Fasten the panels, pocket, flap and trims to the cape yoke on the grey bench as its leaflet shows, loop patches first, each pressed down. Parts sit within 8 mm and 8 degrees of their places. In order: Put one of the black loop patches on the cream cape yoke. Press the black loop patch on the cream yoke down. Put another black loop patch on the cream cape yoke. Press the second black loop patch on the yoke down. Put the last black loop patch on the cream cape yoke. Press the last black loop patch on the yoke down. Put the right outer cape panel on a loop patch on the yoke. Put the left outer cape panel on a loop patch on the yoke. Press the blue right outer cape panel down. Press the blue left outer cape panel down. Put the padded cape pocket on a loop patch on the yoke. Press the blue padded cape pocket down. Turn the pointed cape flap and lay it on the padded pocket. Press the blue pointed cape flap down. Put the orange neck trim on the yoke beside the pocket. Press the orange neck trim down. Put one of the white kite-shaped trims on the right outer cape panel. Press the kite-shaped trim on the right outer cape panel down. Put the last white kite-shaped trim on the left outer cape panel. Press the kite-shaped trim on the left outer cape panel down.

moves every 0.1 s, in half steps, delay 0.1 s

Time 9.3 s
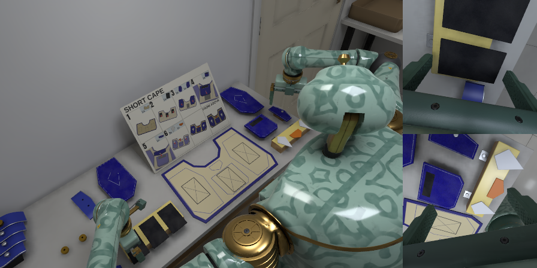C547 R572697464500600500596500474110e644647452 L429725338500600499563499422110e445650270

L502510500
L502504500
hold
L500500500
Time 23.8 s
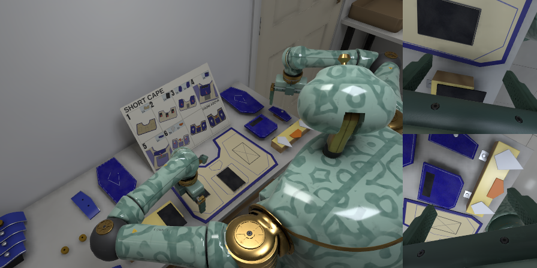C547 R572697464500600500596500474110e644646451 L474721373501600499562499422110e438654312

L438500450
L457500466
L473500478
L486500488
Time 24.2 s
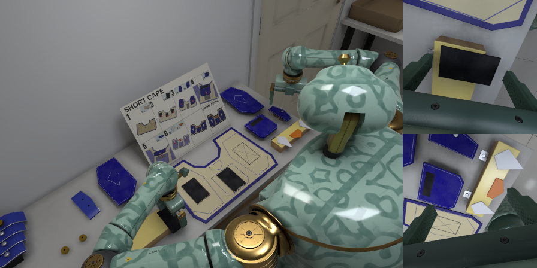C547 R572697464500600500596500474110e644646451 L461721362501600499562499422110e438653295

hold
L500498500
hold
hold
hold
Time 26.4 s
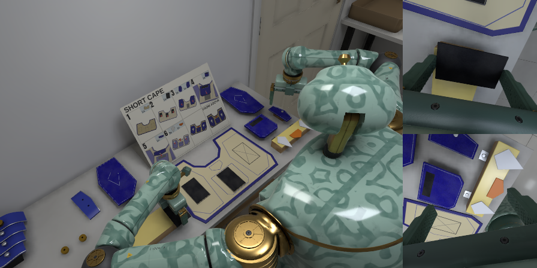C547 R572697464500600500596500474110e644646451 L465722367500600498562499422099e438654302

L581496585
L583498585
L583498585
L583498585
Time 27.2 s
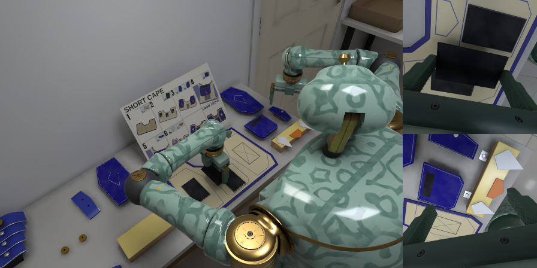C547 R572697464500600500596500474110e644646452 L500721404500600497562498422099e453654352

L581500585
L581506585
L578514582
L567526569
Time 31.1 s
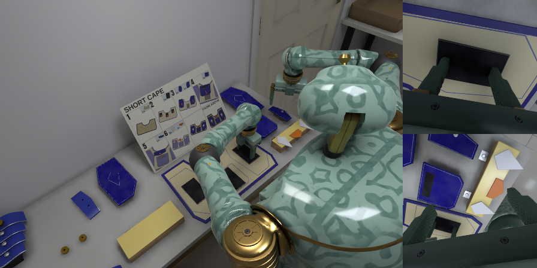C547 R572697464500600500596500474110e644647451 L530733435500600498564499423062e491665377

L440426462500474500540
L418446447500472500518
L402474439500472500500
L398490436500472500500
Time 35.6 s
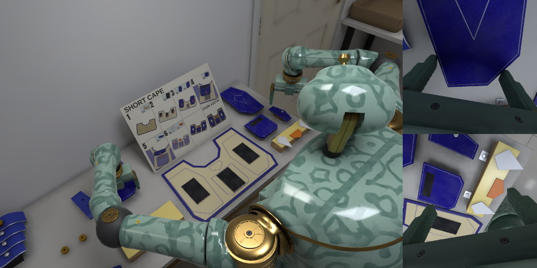C547 R572697464500600500596500474110e644646451 L415724386500600499592501538096e439653320

L582488413
L594500426
L605500446
L616500477
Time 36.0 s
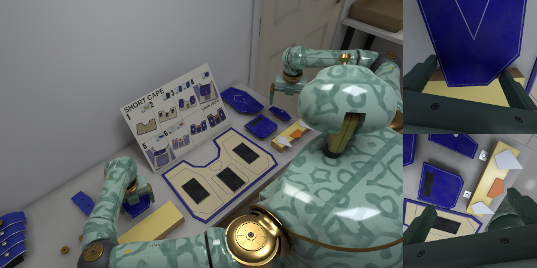C547 R572697464500600500596500474110e644646451 L432720369500600499592501539096e437649299

L618500507
L616502534
L610500551
L610500559e502494601
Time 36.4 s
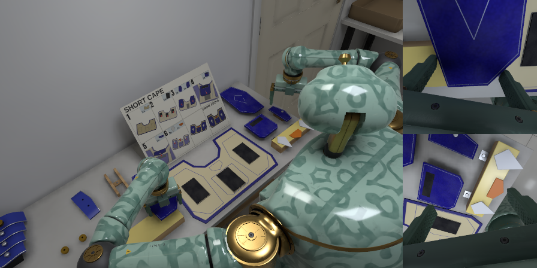C547 R572697464500600500596500474110e644646451 L457721369500600498592500539096e437649302

R498500502 L608500561e512494609
R492508511500492500500 L604498564
R483518523500482500500 L606498564
R473532540500466500500 L604500562
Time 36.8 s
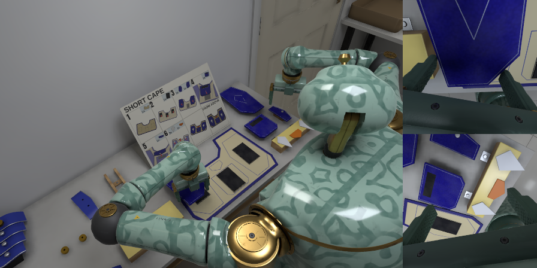C547 R571698465500600500597500476110e642647452 L480720382500600498592501539096e440648325

R463542554500452502500 L604500562
R460546558500448502500 L604500564
R458546561502446502500 L604498564
R458546561502446502500 L604498564
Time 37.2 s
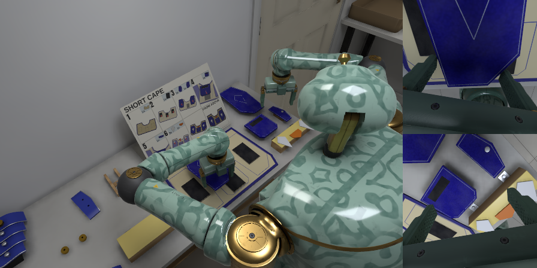C547 R562708477500600499599500513110e630654456 L506721397500600498592501539096e455648355

R458546561500446502500 L604500564502500500500e583510583
R458546561500446502500 L604504564e590516576
R460546558502444502500 L602510560e592518566
R465538552502444502500 L586522550e582524549
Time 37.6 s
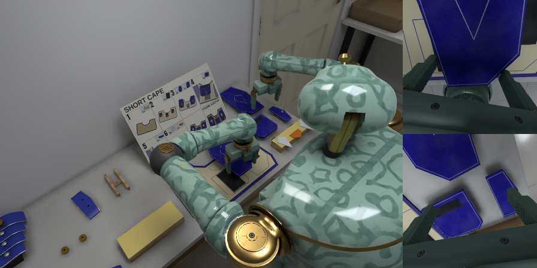C547 R554717489500600498588501547110e619660457 L526721409500600498592501539096e469649368

R471530540502448502500 L564532539
R478522529502456500500 L542530526
R485514520502466500500 L525522517
R493506509502482502500 L509512507
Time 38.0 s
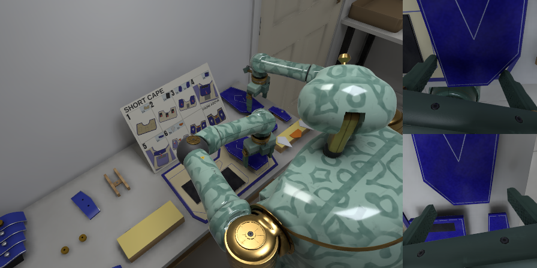C547 R548724498500600498564501576110e606664457 L541727418500600498592501539096e484655376

L502504502
hold
hold
R496510499500498500500 L500512498
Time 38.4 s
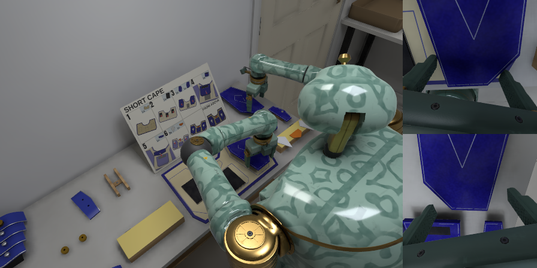C547 R547725500500600499558501581110e605665457 L542729419500600499592500539096e486656377

R493522497500496498500 L499524496
R493526497 L499524496
R496520499 L500518498
R498512498 L502514498
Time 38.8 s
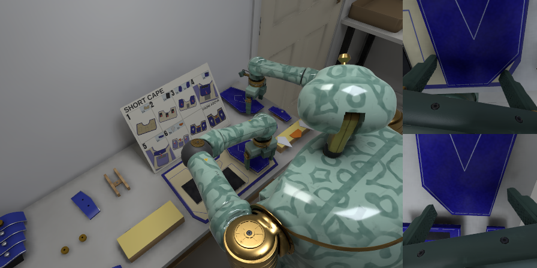C547 R546729499501600499557501582110e602667456 L542733418501600498592500539096e486659376

L502508498
R502502500
L500500500
hold
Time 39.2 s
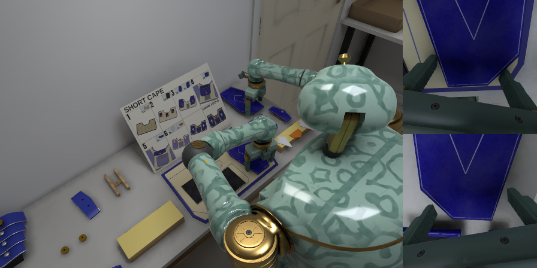C547 R545731499501600499557501582110e602668456 L542735418501600499592500539096e486660376

hold
R500498498500500500482 L500500498500500500513
hold
hold
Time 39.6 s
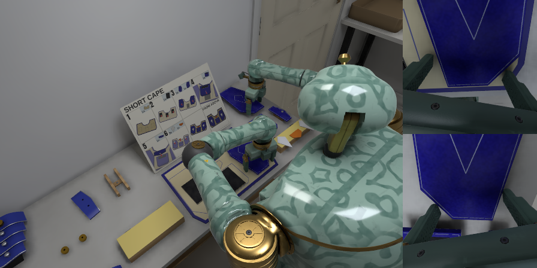C547 R545731499501600499557501582097e602668456 L542735418501600499592500539109e486660376

R500498500500500500493
L500496500
R500498500500500500504 L500482500
L497468505
L480476531
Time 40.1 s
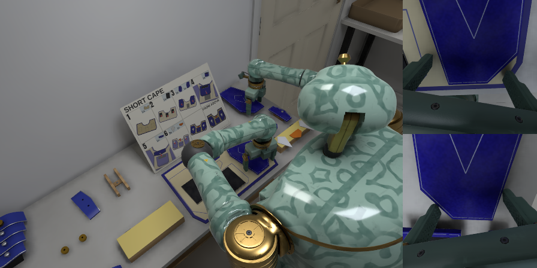C547 R545731499501600499557501582096e602668456 L542732419501600499592500539109e486659376

L462492558500500500460
L453500569500500498460
L457504565500500498460
L472510542502500500462
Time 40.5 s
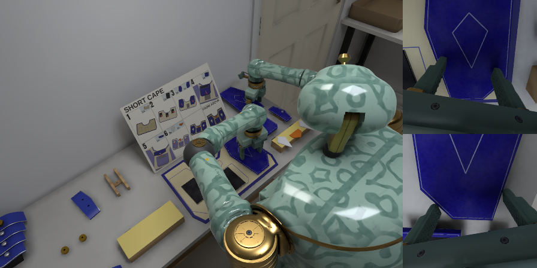C547 R545731499501600499557501582096e602668456 L534731431501600498592500539069e488659377

L486516518502500502500
L495520505
L500518502
L500516500
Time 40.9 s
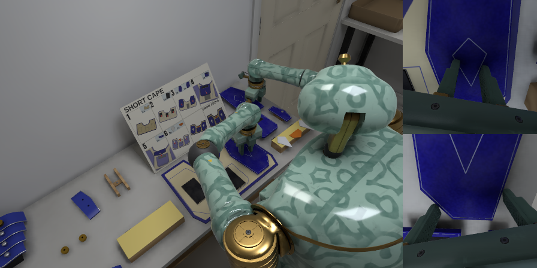C547 R545730499501600499557501582096e602668456 L531733435501600499592500539032e490661378

hold
hold
hold
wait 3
R501502504
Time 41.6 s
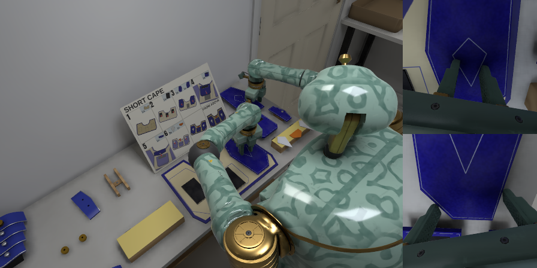C547 R545730499501600499557501582096e602668456 L531734435501600499592500539032e491661378

hold
R498500502
hold
hold
R501478494 L500492498
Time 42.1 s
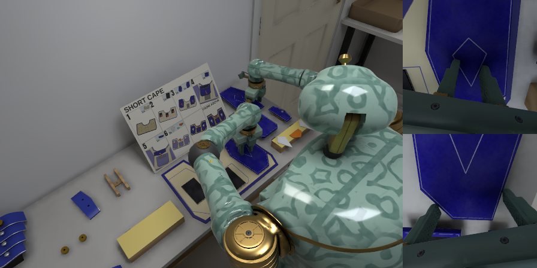C547 R545731499501600499557501582096e602668456 L531734435501600499592500539032e491661378

R505454481 L495466495500500500540
R529446451e576472507 L485426480500500500540
R555452417e607472503 L470406460500500498540
R570470397500500500500 L449420439500500498540
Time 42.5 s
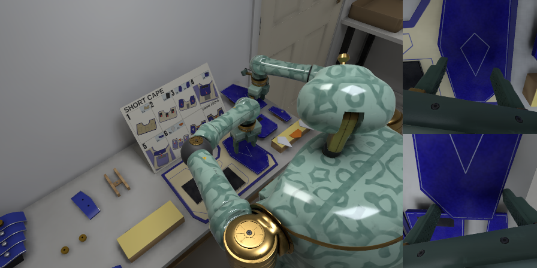C547 R550722492500600500557500582096e610664457 L528723432501600499592500539071e486656377

R569492389 L430450423498500500533
R548500382 L421474412
R519500376 L418490409
R482500375 L418496407
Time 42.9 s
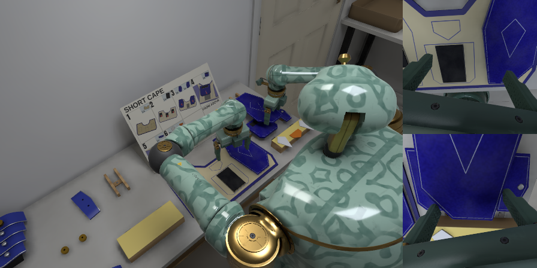C547 R562719468500600500557500582096e632661454 L513713416501600499592499539110e466647366

R452502380 L418498407
R429502389 L416498407e427500399
R416500397 L416496405
R409500402 L416496405
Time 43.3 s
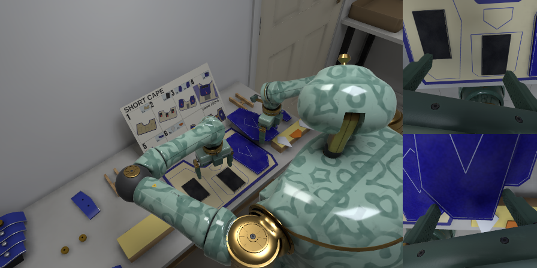C547 R550720443500600499557500582096e625663456 L495713396501600499592499539110e449645346

R409500404 L418496407
R411500404 L418498409
R411498404 L418498409
R409498404 L418496407
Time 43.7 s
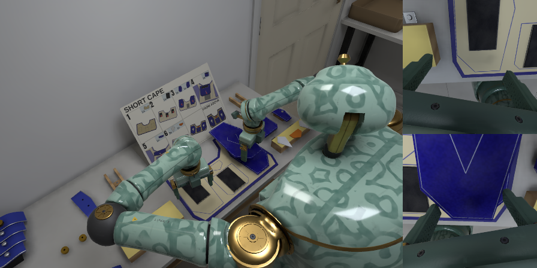C547 R529720420501600499557500582096e592665455 L475712374501600499592499539110e437645313

R409498404 L418496405
R411500404 L418496405
R412500406 L420496408
R412504406 L430498421
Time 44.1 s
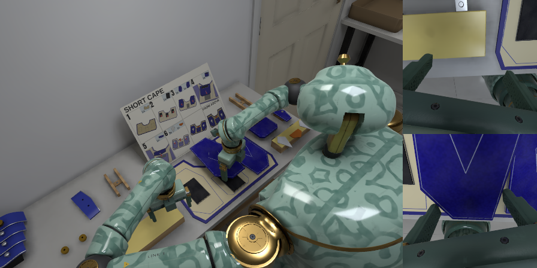C547 R509720399501600500557500582096e566664443 L457711354502600499592499539110e440646285

R414510407 L442498436
R428522423 L459498453
R445532441 L476498471
R464532463498500500500 L490500487
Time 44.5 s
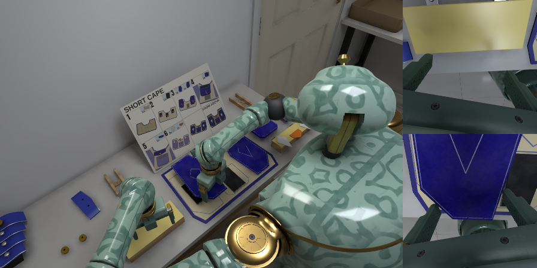C547 R495723383501600500557500582096e552666430 L448711344501600499592499539110e443646274

R481526479 L497500496
R491514491
hold
hold
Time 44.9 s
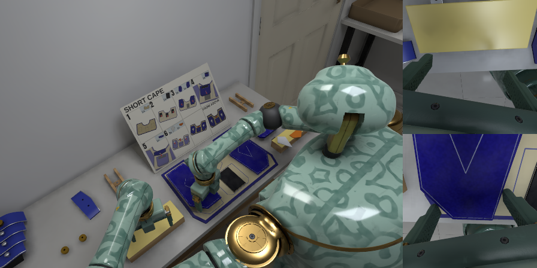C547 R490728378501600499557500582096e548669423 L447711343501600498592500539110e444646272

hold
R504512499
R508524497
R508526497
R508522497
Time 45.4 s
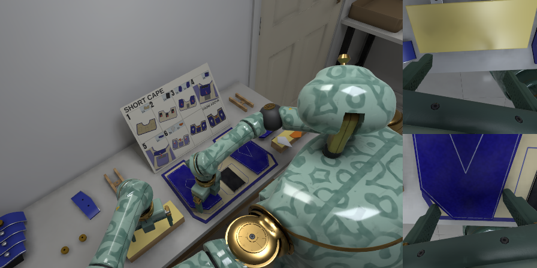C547 R491730378501600499557500582096e548671423 L447711343501600498592500539110e444646273

R504514499
R502506500500502502500
Re504510497
R500502500500500500514
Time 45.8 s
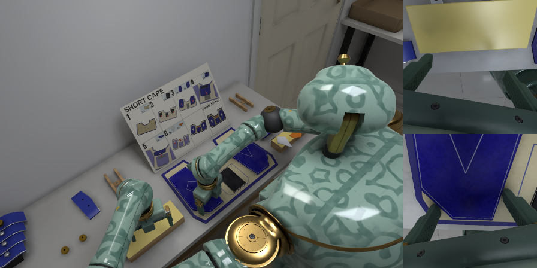C547 R492734378501600499557501582096e549673423 L447711343501600498592500539110e444646273

hold
hold
hold
R502496500
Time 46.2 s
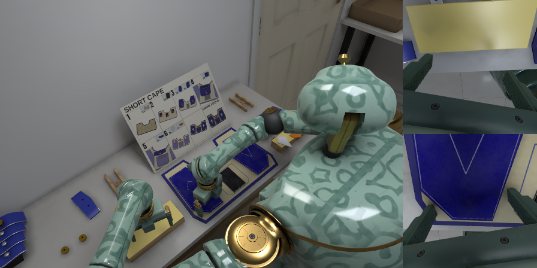C547 R492734378501600499557501582110e550675422 L447711343501600498592500539110e444646273

R502482500
R497468505
R474476528
R451492550500500500460
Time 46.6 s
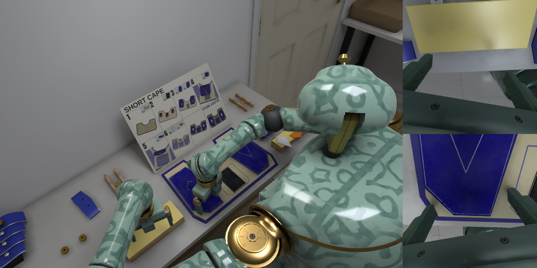C547 R489730380501600499557501582110e549672423 L447711343501600498592500539110e444646273

R442502559500500500460
R445506554500500500460
R465510537502500502460
R484516516502500502462
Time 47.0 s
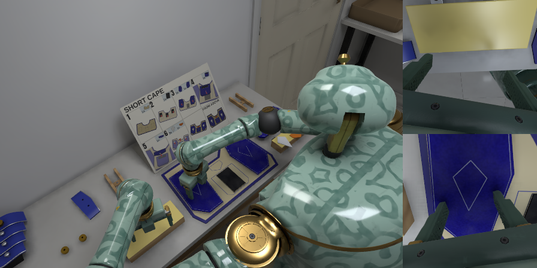C547 R479731391501600499557500582055e546671419 L447711343501600498592500539110e444646273

R495520505
R500518500
R500516500
hold
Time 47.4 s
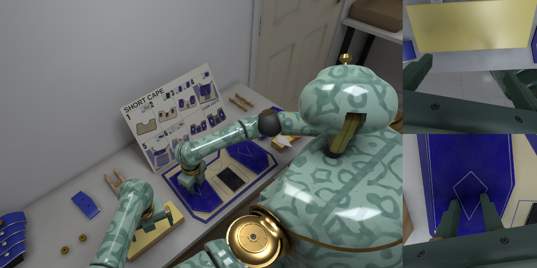C547 R478733392500600500557500582032e545672417 L448711343501600498592500539110e444646273

L498500500
hold
R502512500
R505492503
R511468508498500500540
R536438527498500500540
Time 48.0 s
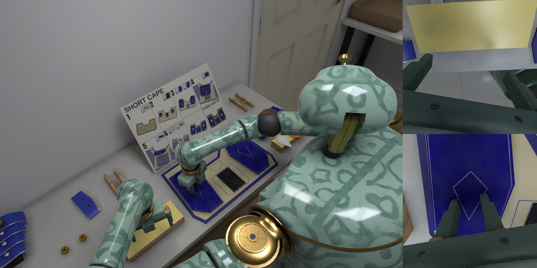C547 R478732392501600500557500582032e546672418 L447711343501600498592500539110e444646272

R564430549500502500540
R582452567500502500540
R594480575500500498536
R598494579500500498500
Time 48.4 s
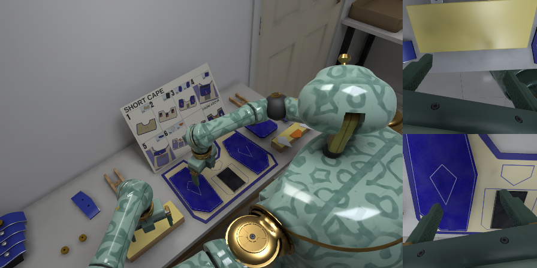C547 R490720402499600500558501582103e556666434 L447711343501600498592500539110e444646272

R600498581500502498500
R600500581
R600500581
R602500580500502498500
